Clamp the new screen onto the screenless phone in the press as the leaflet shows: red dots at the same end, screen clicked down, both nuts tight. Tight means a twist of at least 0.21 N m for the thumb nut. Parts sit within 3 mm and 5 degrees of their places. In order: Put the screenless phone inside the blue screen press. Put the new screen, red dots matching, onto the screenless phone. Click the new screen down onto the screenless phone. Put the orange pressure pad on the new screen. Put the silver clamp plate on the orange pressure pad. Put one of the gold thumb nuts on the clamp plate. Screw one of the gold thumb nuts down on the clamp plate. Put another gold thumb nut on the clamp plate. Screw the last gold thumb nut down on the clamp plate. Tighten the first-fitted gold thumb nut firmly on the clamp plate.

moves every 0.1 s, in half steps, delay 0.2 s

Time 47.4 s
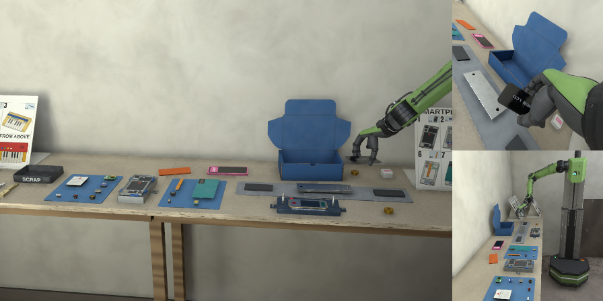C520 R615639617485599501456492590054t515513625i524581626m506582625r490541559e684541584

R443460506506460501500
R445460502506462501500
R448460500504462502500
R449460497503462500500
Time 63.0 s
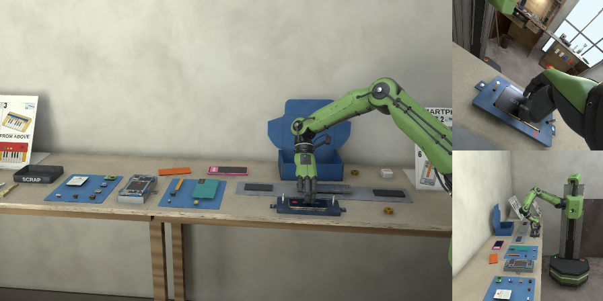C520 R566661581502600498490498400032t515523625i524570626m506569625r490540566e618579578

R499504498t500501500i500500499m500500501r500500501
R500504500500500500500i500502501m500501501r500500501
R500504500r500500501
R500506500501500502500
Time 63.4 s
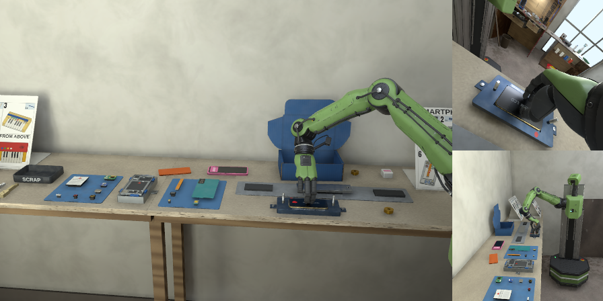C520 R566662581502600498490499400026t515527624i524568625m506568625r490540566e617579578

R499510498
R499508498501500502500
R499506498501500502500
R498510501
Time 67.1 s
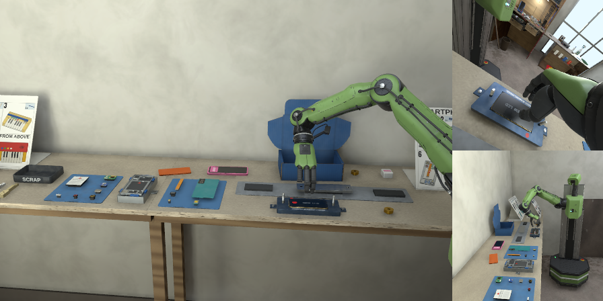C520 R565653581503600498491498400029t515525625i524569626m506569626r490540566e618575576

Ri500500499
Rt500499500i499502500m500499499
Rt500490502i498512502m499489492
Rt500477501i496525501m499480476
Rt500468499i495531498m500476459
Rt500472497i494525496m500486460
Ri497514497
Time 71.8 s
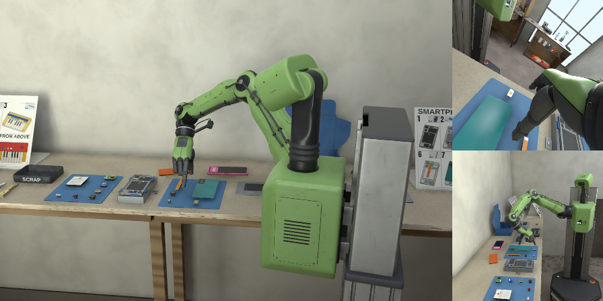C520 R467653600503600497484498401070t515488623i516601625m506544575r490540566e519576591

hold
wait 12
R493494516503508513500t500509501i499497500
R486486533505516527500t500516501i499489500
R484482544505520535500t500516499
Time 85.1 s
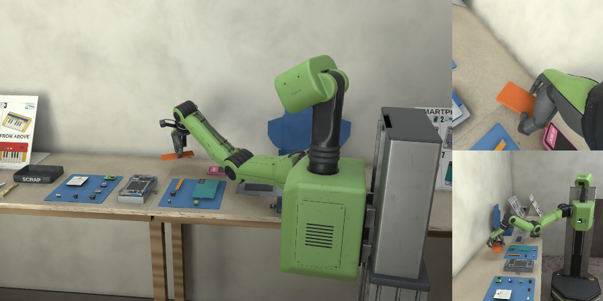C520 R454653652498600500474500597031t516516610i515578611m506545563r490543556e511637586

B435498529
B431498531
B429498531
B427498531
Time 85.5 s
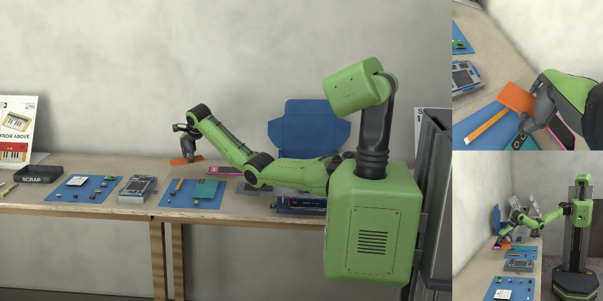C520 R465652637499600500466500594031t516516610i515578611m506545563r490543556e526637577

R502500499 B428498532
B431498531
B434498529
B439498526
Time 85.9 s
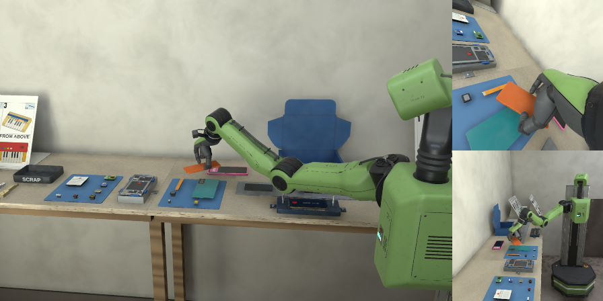C520 R480652621499600500457500590031t516516610i515578611m506545563r490543556e546637567

B445499524
B452499521
R498500501 B460499518
R499500503 B469499514
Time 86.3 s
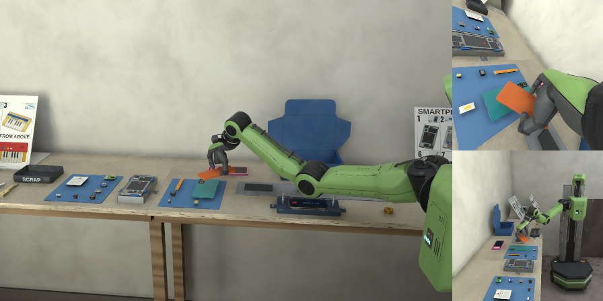C520 R493652609499600499451500587031t516516610i515578611m506545563r490543556e564637560

B478499509
B488500504
hold
hold
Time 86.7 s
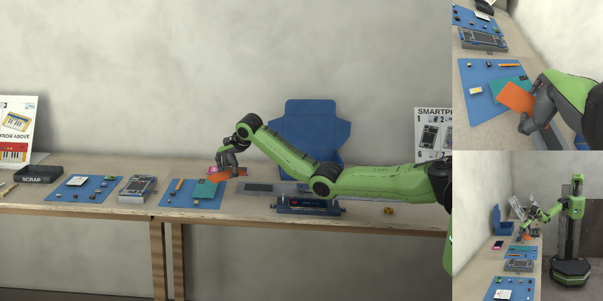C520 R500652604499600499447500585031t516516610i515578611m506545563r490543556e574637556

hold
hold
hold
R500498500 B500500500
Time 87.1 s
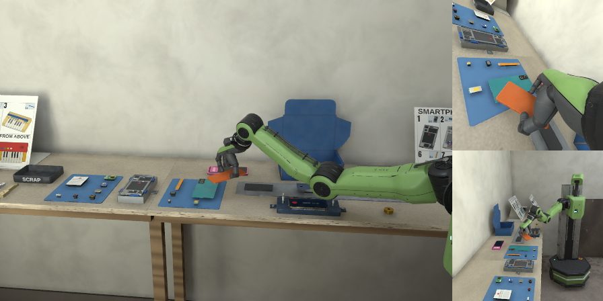C520 R500652604499600499447500585031t516516610i515578611m506545563r490543556e574637556

R500492500e500492500
R500484500e500484500
R502474499e500476500
R499468498e500468500
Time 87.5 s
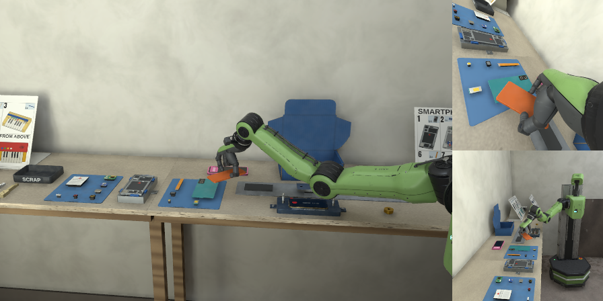C520 R500651604499600499447500585031t516516610i515578611m506545563r490543556e574635556

R499460498e500460500
R500454500e500454500
R500446500e498452501
R500444500e498450501
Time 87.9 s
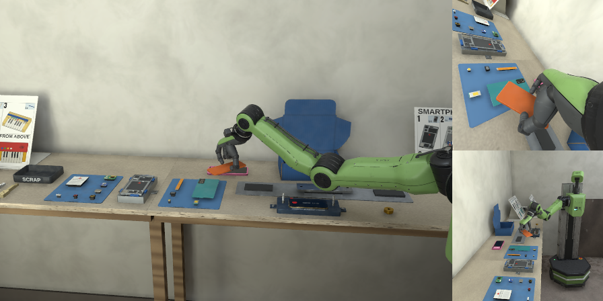C520 R500643604499600499447500585031t516516610i515578611m506545563r490543556e574627556

R500450500e500452500
R500452500e500454500
R500452500e500454500
R499452498e500454500
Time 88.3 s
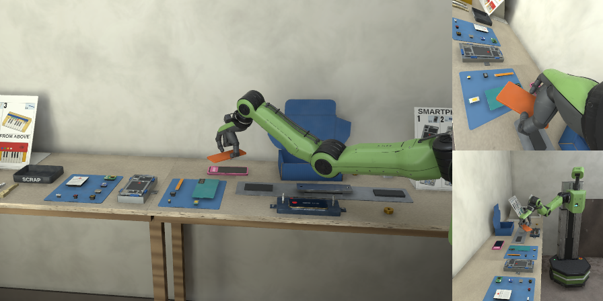C520 R500633604498600499447500585031t516516610i515578611m506545563r490543556e574619556

R499452498e500454500
R499452498e500454500
R500452500e500454500
R500452500e500454500
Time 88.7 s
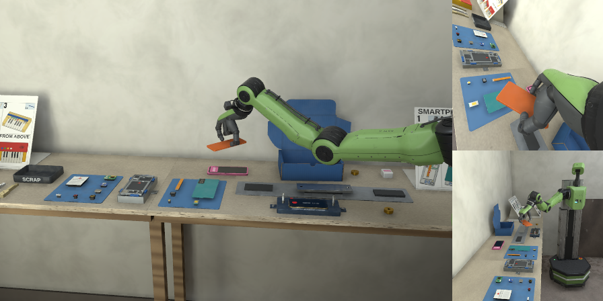C520 R500622604498600499447500585031t516516610i515578611m506545563r490543556e574607556

R500452500e500454500
R500452500e500452500
R500450500e500452500
R500450500t499512497e500452500
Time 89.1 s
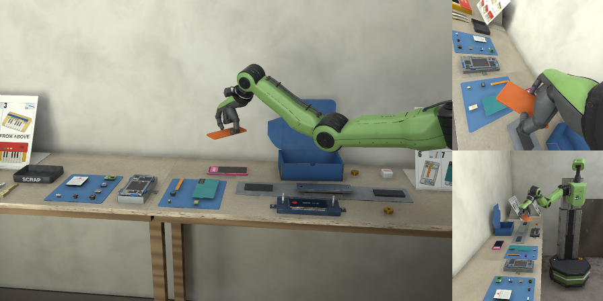C520 R500613604498600499447500585031t516516610i515578611m506545563r490543556e574600556

R499452498e500454500
R499452498e500454500
R499452498e500454500
R500450500e500452500
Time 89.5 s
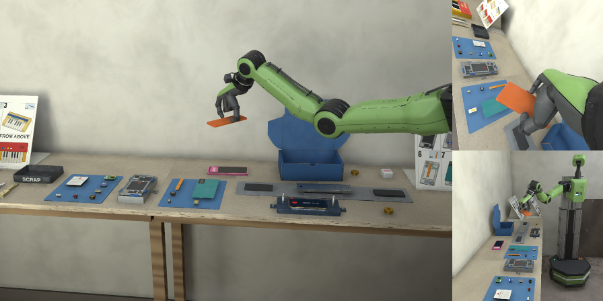C520 R500603604498600499447500585031t515516610i515579611m506545563r490543556e574589556

R500452500e500454500
R500452500e500454500
R500454500e500454500
R500452500e500454500
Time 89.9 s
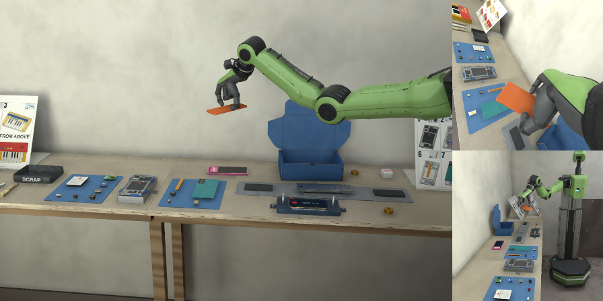C520 R500592604498600499447500585031t515516610i515579611m506545563r490543556e574577556

R499452498e500454500
R499450498e500454500
R499452498e500454500
R500456500e500456500
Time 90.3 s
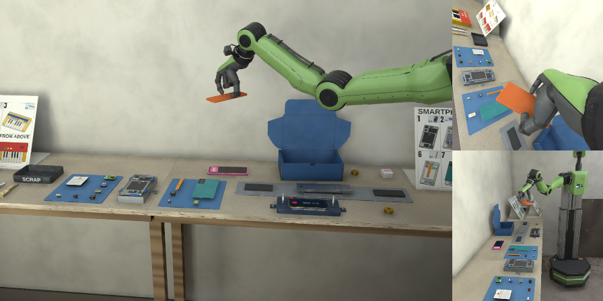C520 R500583604498600499447500585031t515516610i515579611m506545563r490543556e574569556

R500466500e502460499
R500474500e502470499
R500482500e500482500
R502490499e502490499
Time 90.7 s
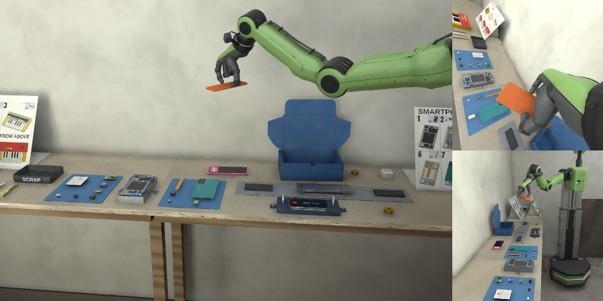C520 R500575604499600499447500585031t515516610i515579611m506545563r490543556e574560556

hold
hold
hold
R503500497500502500500
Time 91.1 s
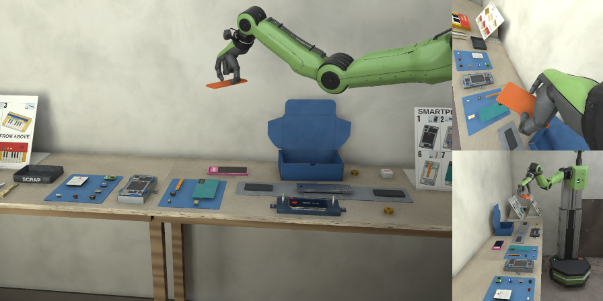C520 R500574604499600499448500585031t515516610i515579611m506545563r490543556e574558556

R517516494499508496500t502512497
R532538488496514491500
R547558484496520489500
R557570480497524486500
R564576478499526487500
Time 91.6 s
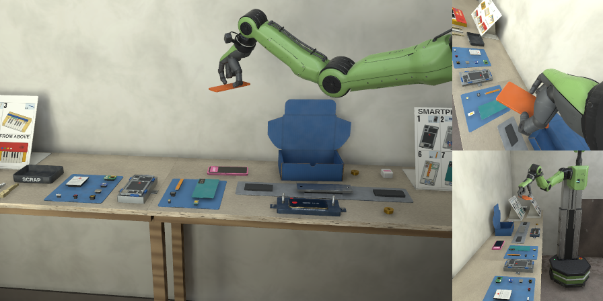C520 R504579602503600498454503588031t516516610i515579611m506545563r490543556e577564557

R566578477502526489500
R566578477505524490500
R566578477507522491500
R565576475509520495500
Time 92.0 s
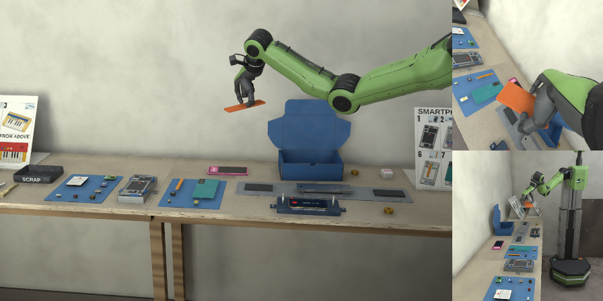C520 R516593598510599497469506595031t516516610i515579611m506545563r490543556e584574558

R565576475509518496500
R565576475507516497500
R566578477508514499500
R565578475507512502500
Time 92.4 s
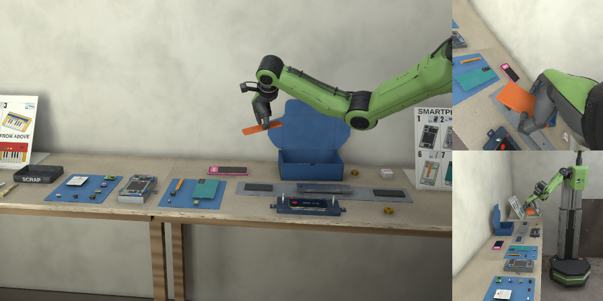C520 R532611593514599502485500599031t516516610i515579611m506545563r490543556e601588560

R566576477508512503500
R564576476506512504500t499512498
R564578478505512507500
R565578475501514508500
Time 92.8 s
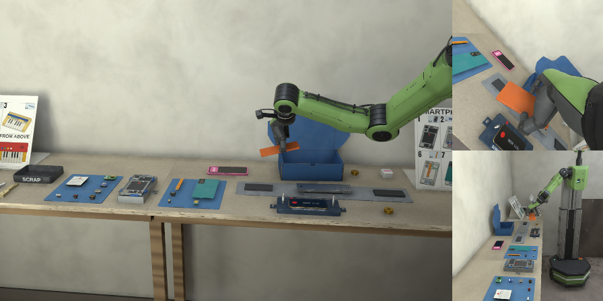C520 R545627588512599507494494600031t516516610i515579611m506545563r490543556e616596561

R565578475501514508500
R565576475499514509500
R562572478497514510500
R540546487498510507500
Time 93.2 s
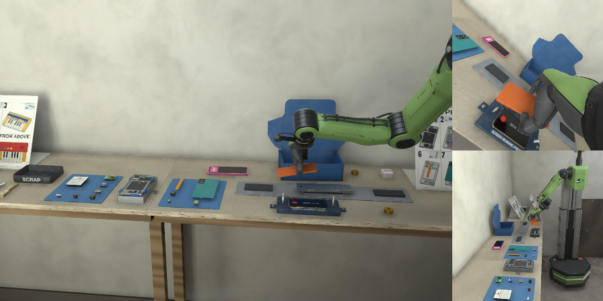C520 R559644584507599507504493600031t515516610i515579611m506545563r490543556e631600560

R515516494
hold
hold
R499500498
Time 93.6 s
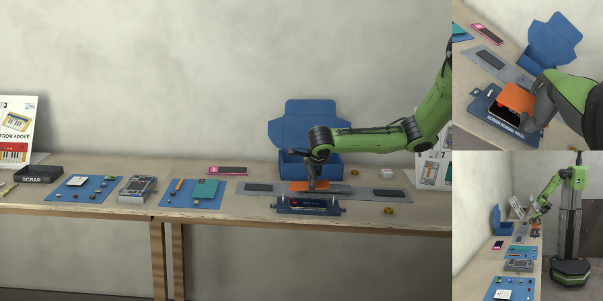C520 R566652581503600506510494599031t515516610i515579611m506545563r490543556e636601559

hold
hold
hold
R497500499
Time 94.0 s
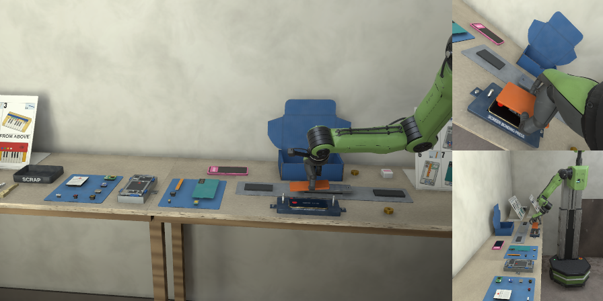C520 R566652581503600506510494599031t515516610i515579611m506545563r490543556e636602559

hold
hold
hold
R500528500496500501500
R500556500493500503500
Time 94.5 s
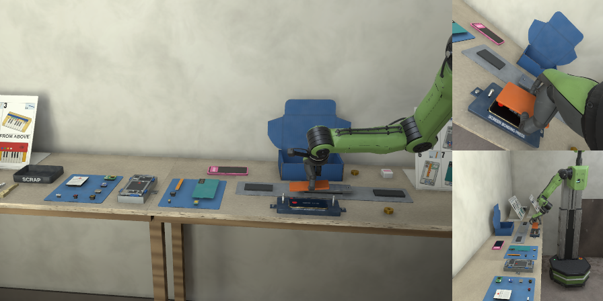C520 R566652581503600506510494599031t515516610i515579611m506545563r490543556e636602559

R500562500493500503500
R499544503495498504500
R500530500497498503500
R502520499497500503500
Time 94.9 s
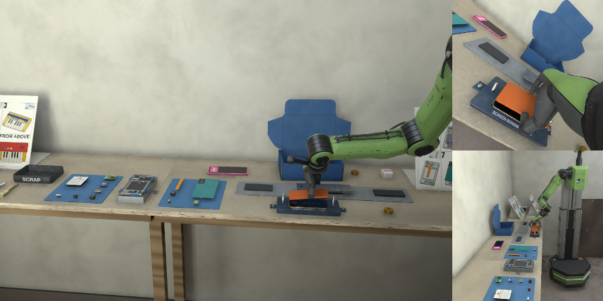C520 R565662581502600501510499600031t515516610i515579611m506545563r490543556e637604556

R502514499
R500510500
hold
hold
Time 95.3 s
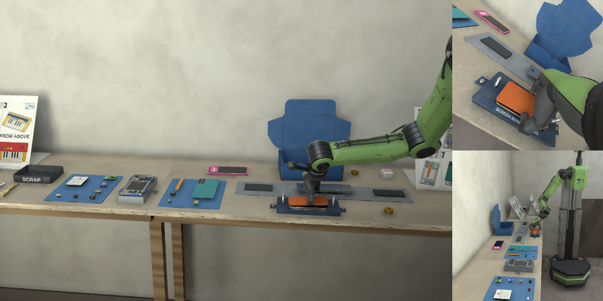C520 R565666581500600500509500600031t515516610i515579611m506545563r490543556e637605555

hold
Rt502512497
hold
hold
hold
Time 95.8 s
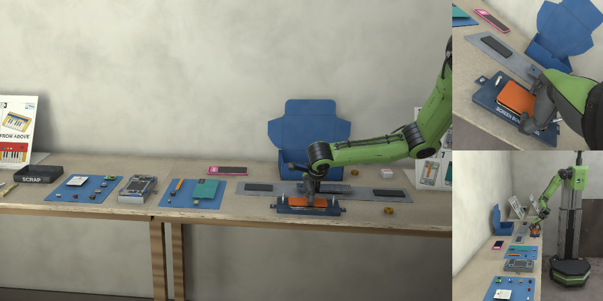C520 R565666581500600499509501600031t515516610i515579611m506545563r490543556e637605555

R503500501500502500500
hold
hold
hold
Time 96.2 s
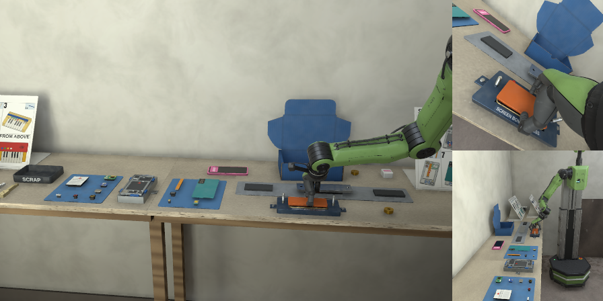C520 R566666581500600500510500599031t516516610i515579611m506545563r490543556e637605555

Rt500506499i501494499
Rt499500500i500499500
Rt500499503i500502503
Rt500497505i500503505
Rt501496507i500504507
R500504500
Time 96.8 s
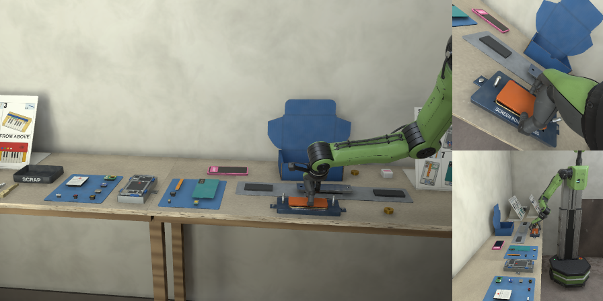C520 R566666581500600500510500599032t516515613i515579613m506545563r490543556e637605555

Ri500505504
Ri500503502
R499498498499500498500
R500488496501500497500i500500501
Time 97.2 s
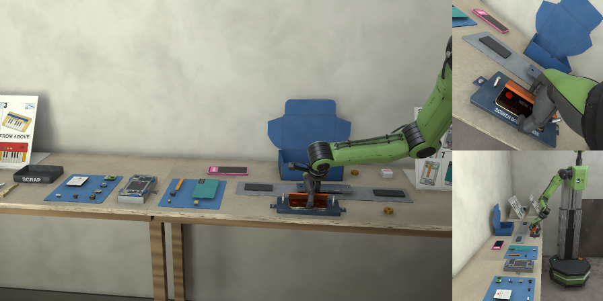C520 R566666582500600500510500599038t517511618i515584619m506545563r490543556e637605555

R499476496
R499466498504500499500
R500454500505500496500t499499499i500499499m500499503r500499502
R499440498507502495500t499498500i500500499m500499507r500498506
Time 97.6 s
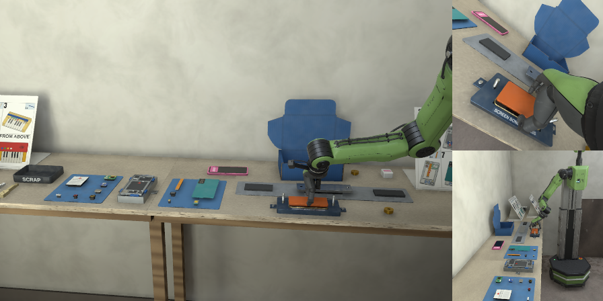C520 R566662581501600502510498599038t517512618i515584620m506545563r490543556e637604556

R497446499507502495500t499497500i500501499m500498508r500498508
R497470499t499498500m500499507r500498507
R500494500m500500505r500499505
Rt499499500
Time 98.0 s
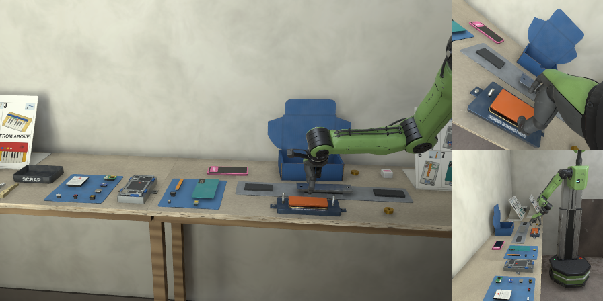C520 R566652581504600506511494599040t516509618i515585619m506543571r490541563e636602559

Ri500501500
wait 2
Rt500499500m500500501
Rt501495503i501506504m500501512
Rt501488506i505513506m499512533
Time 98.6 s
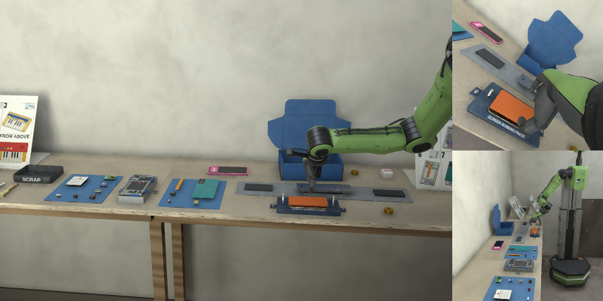C520 R566652581504600506511494599041t515508618i515586619m506543574r490540566e636602559

Rt500483506i505515506m499541548
Rt499486503i506511503m500555540
Rt502492500i505505500m501551518
Rt500496499i503503499m501530502
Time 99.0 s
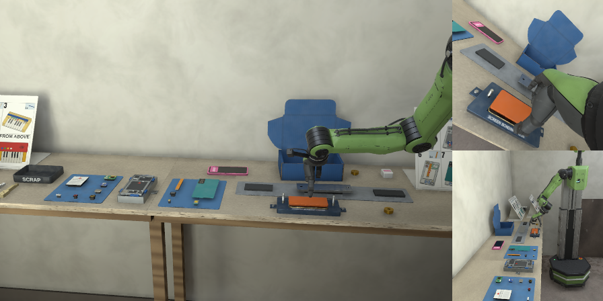C520 R566652581504600506511494599074t515494624i520601625m505565617r490540566e636602559

Ri502503499
hold
R500504500t499509501i501497500m501494500
R500526504497500503500t500516501i500489500m501487500
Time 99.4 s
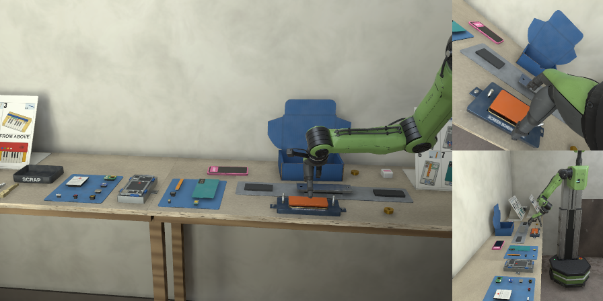C520 R566652581504600506511494599096t515488623i524603625m506606625r490540566e636602559

R500546506495500504500t500515501m500487500
R500548506495500504500t500505500m500489500
R500536504497500503500t500503500
R499524503497500503500t500504500m500499500
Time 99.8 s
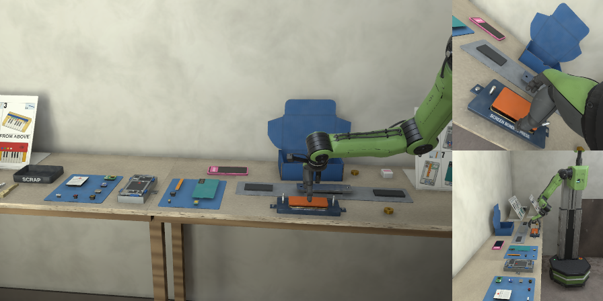C520 R566659582502600503511497599074t515503624i523592625m506593625r490540566e636603557

R501518502t500511500i500496500m500498500r500500499
R500512500t499500500i500497500m500499500r500500501
R502510499
Rt500495500r500500501
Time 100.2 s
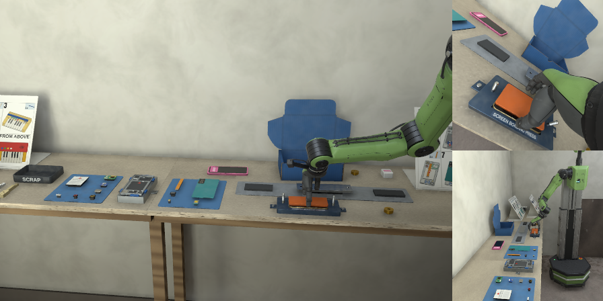C520 R566664583501600501511499599065t515509624i523590625m506589625r490540565e636604556

R500502500500500500500
hold
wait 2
R500500494
R498500490498500501500
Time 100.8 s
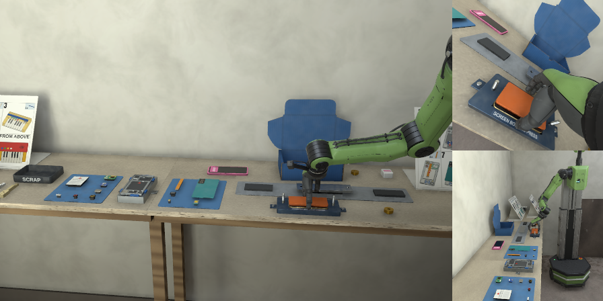C520 R566665583501600501511499599070t515505624i523589625m506589625r490540566e636604556

R499500487
R498500490498500501500
R499502492
R499500492498500501500
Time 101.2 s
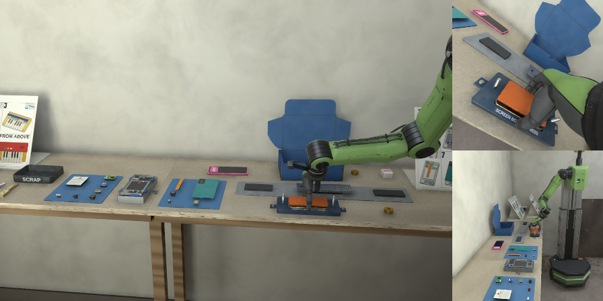C520 R565665581500600500511500599070t515505624i523589625m506589625r490540566e637605555

R500500494
hold
hold
hold
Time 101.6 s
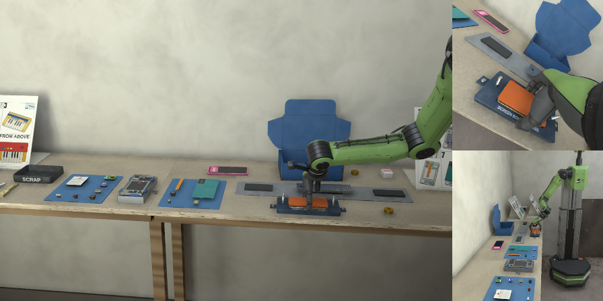C520 R565665580500600499511501599070t515505624i523589625m506589625r490540566e637605554

hold
R501498502
R500496506502500499500
R500488506
R501480502504500499500
R499472498504500499500
R499464498505500496500
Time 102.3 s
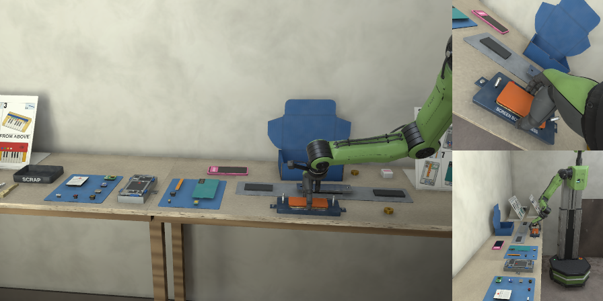C520 R565663580500600500511500599070t515505624i523589625m506589625r490540566e637604555

R499452498505500496500
R499448498507500495500
R500464500
R500486500
